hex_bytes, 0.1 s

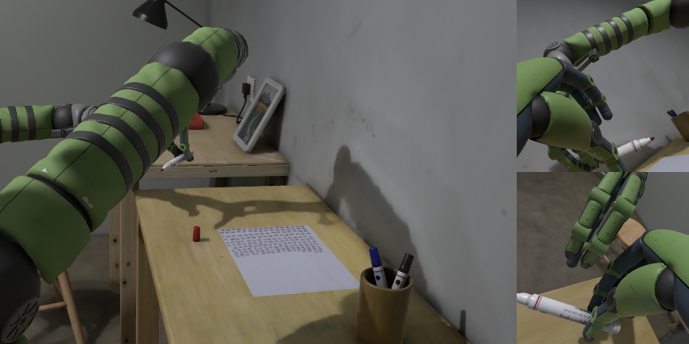R -142 369 1270, 4 100 -3, -87 5 49, 11, tips 15 20 147, 21 45 143, 6 48 144. L -208 352 1246, 77 47 -43, -41 88 23, 52, tips 15 -8 146, 23 -75 144, 6 -75 144. Camera 528, 2 30 95, 100 -7 0

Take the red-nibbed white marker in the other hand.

8007FF800800800800FFF8008008008008008008008008007F280486A7F57BC8089FC8007E680080081A80080081A800
